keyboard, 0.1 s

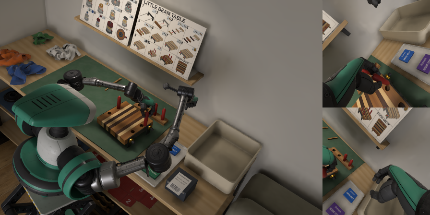R 263 1092 1205, 0 100 0, 42 0 91, 26, tips 15 26 125, 24 68 126, 7 67 125, -10 40 66, -21 39 60. L 91 1230 1284, 1 100 0, -87 1 -50, 13, tips 15 -31 124, 23 -60 125, 6 -59 125, -10 -43 56, -22 -42 51. Base. Camera 2232, 9 67 74, 99 -14 0

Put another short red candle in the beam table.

L> a4 w1 l1 x13
